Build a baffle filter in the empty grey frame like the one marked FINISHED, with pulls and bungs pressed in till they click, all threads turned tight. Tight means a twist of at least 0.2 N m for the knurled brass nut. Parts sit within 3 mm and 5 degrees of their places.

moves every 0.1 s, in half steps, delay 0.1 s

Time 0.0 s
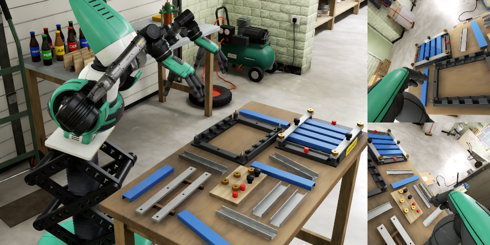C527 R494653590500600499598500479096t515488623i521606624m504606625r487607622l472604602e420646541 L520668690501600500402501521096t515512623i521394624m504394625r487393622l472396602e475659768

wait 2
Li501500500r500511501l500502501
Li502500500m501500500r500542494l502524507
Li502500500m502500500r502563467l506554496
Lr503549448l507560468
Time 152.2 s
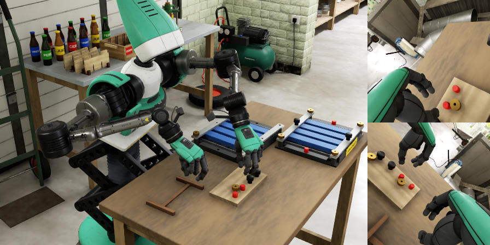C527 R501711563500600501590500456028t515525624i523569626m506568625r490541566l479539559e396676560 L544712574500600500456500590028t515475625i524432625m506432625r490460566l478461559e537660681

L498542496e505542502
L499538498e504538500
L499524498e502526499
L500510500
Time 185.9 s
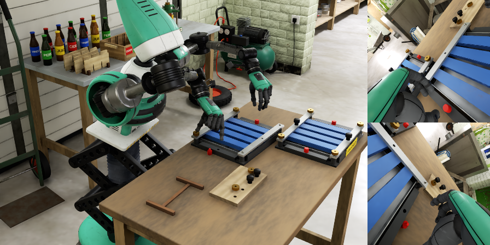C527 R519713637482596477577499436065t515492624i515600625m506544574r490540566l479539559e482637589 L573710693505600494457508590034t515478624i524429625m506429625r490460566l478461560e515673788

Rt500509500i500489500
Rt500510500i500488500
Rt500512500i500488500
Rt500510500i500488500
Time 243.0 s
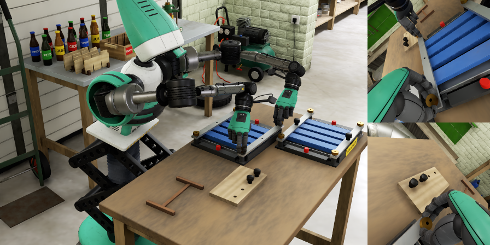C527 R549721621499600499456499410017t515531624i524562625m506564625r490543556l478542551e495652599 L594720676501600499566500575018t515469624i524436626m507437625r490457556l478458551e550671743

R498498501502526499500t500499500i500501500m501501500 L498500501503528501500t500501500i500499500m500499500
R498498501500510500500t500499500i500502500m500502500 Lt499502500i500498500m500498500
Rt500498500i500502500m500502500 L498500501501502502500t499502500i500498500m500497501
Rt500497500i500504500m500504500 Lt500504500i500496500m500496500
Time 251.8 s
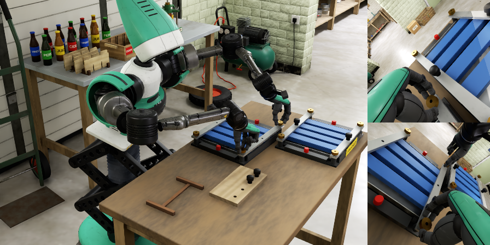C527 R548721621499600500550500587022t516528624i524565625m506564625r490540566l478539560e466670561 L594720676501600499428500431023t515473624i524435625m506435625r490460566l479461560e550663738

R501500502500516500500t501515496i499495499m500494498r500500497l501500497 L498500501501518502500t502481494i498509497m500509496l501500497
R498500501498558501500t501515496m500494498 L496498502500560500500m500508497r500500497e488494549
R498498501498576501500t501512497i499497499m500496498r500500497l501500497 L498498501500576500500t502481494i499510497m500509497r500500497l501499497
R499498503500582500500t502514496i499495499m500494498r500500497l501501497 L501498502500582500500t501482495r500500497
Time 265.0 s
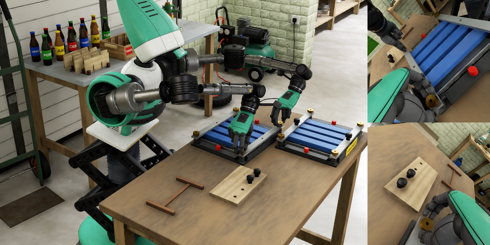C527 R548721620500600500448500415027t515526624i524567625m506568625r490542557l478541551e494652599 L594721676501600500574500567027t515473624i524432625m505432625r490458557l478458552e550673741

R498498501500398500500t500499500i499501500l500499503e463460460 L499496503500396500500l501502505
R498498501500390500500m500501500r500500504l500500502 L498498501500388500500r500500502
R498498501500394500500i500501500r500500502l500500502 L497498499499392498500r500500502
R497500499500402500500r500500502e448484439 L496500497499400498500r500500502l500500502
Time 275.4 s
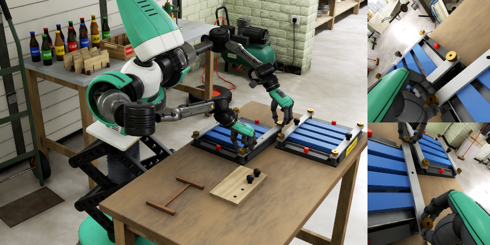C527 R548722621500600500598500519014t511532624i525559625m505563625r490543556l478542551e461659560 L594721677501600499429501571016t517468624i524435625m506439624r490457556l478458551e536663768

hold
R502500495500510500500 L498500496500508500500
R500502496500522500500 L497500495500518500500
R500502496500528500500 L497500495500526500500
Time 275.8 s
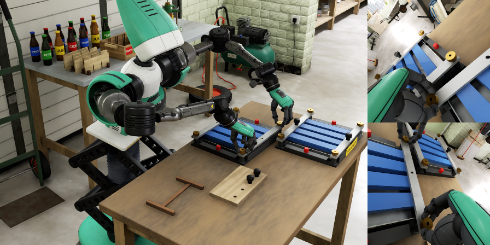C527 R548722621500600500599500517015t512532624i525559625m505563625r490543556l478542551e462659560 L594721677501600499431501572015t517468623i524435625m506439624r490457556l478458551e536663768

R500502496501530502500t512531486i496486494m500481491 L497500495501530502500
R500502496499530503500 L498500496501530502500
R499502494498530501500 L495500496500528500500
R499502494500524500500e512490510 L495500496500522500500
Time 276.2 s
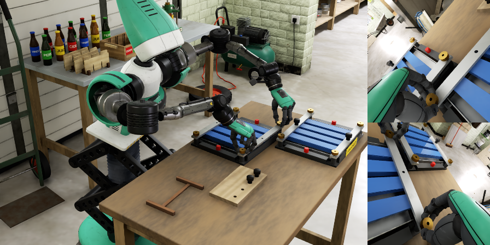C527 R548722621500600500600500495015t512531624i525559625m507563625r490543556l478542551e465659562 L594721677501600499448501586015t517468623i525436625m506440624r490457556l478458551e536664768

Rt513531486
Lt496473488
hold
Rt515532486
hold
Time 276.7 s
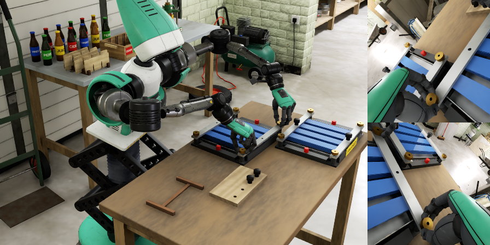C527 R548722621500600500599500488015t512531624i525559625m507563625r490543556l478542551e465657563 L594721677501600499454501589015t518467623i525436625m506440624r490457556l478458551e537664768

Rt514530487m498482491 Lt496474489m500508497
Rt506515496i498493498m499491497 Lt497487496i498507498m500504499
Rt498500500i500499500m501500500 Lt500501500i500499500m501500500
Rt499499500i500501500m502501500 Lm500499500
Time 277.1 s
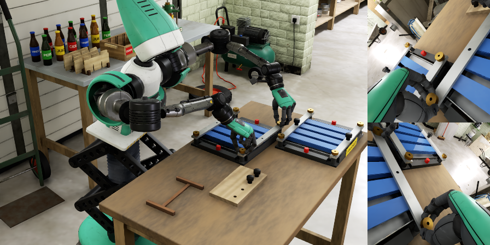C527 R548722621500600500599500488015t514531624i525559625m505563625r490543556l478542551e465657563 L594721677501600499454501589015t518468623i525435625m506439624r490457556l478458551e537664768

Rt499499500i500502500m501501500 Lt499501500i500499500m500498500
R498502496498502501500t500499500i499502500m500502500 Lt499501500i500498500m500497500
Rt500497499i499502499m500503499 Lt499502500i500497500m500497500
Rt501492499i499508499m500508499r500499502l500499501 Lt499507500i500494500m501492500r500502503l500501501
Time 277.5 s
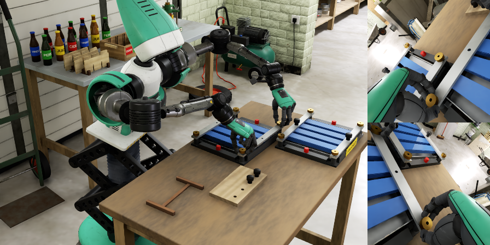C527 R548722621500600500599500487021t512529624i525563626m507565626r490543556l478542551e465657563 L594721676501600499455501589021t518471624i525433625m505437625r490457556l478458551e537664768

R499500498t502494500i499509499m500505500r500498506l501498505 Lt498508500i499497500m501491500r500502506l501502505
Ri499508500r500499505l500499504 Lt498505500m501494500r500502506l500501504
Ri499502501r500499503l500499503 Lm500499500r500500503l501501506
Rt501500501r500498504l500500502 Lr500500502
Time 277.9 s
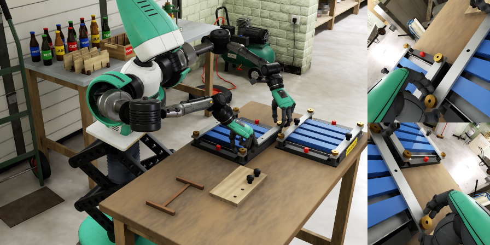C527 R548722620500600499599500486035t514522624i524572625m507572625r490541560l478540555e466657563 L593721676501600499455501589035t516478624i524429625m506428625r490460561l478460554e537664768

Lm500501501r500500502l501501504
Ri500499500l501500502 Ll500500502
Rr500500502 Lr500500502l500500501
Rr500501501l500500502 Lr500500502
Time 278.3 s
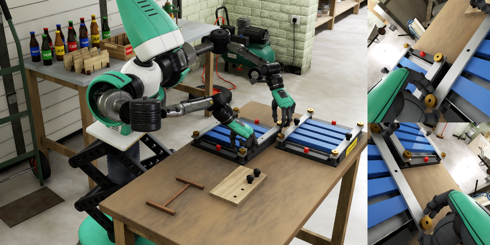C527 R548722620500600499599500487035t515522625i524572625m507572625r490539565l479540558e466657563 L594721676501600499455501589035t515478624i524429625m506429626r490460565l479461559e537664768

Rr500501501
R500492500l500500501 L500492500
R500480500 L500482500
R497460495 L495464491e502484495
R491438487l501499501e488486499 L490448476500498500500e504474487
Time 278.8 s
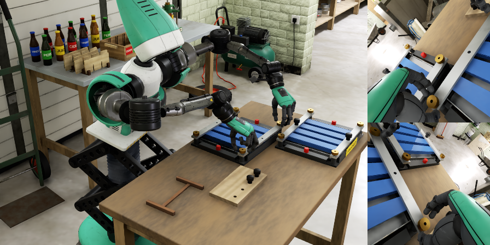C527 R548719620500600500599500487035t515522625i524572625m507572625r490540566l478540559e465657563 L594719676501600499455501589035t515478624i524429625m506429626r490460566l479461559e537664768

R480434461500502500500e456484480 L478450450500496500500
R465456428e425494469 L465472424501492502500
R457470410502504499500e409504464 L460482406500492500500
R450494404e408524467 L456498403500492500500
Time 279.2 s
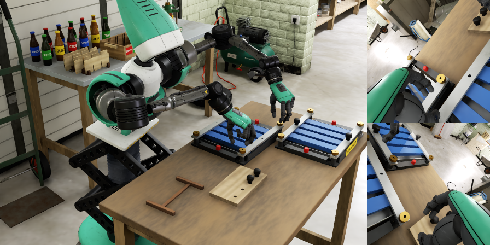C527 R543707609500600500599500485035t515522625i524572625m507571625r490540566l479539560e455653559 L588710663500600500451500587034t515478624i524429625m506429626r490460566l479461559e539657762

R451498402500502500500e405528473 L458498402500492500500
R453500401500502500500e407530481 L459500404500492500500
R453498402500504500500 L459498404499492498500
R452498403 L457498405499492498500
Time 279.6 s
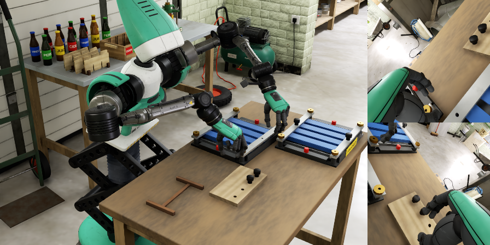C527 R531707586501600501598500483035t515522625i524572625m507571625r490540566l479539560e430661552 L578710639500600500445500584034t515478624i524429625m506429626r490460566l479461559e546649742

R454500409498504501500 L457498405498492501500
R459506418 L457500405498492501500
R470512439 L459500404499494498500e498486406
R482516466 L459500404499494498500e492488403
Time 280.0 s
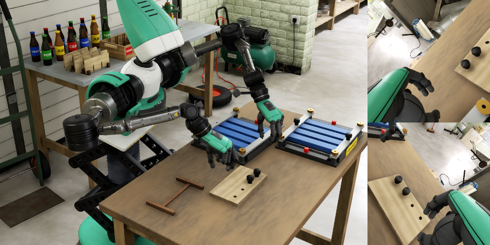C527 R523708569500600500598500481035t515522625i524572625m507571625r490540566l479539560e418666553 L570710621500600500441500581034t515478624i524429625m506429626r490460566l479461559e547647727

R493512486500502500500 L459502404500492500500e486494404
L457506405500492500500e479500400
L464522419500492500500
L476536441497494499500
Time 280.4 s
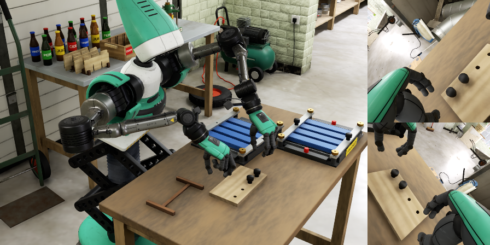C527 R521710566500600500598500480035t515522625i524572625m507571625r490540566l479539560e415668553 L561711600500600501437499578034t515478624i524429625m506429626r490460566l479461559e544646705

R499498503 L485542467497496499500
L494534488
L497520499
L499508503
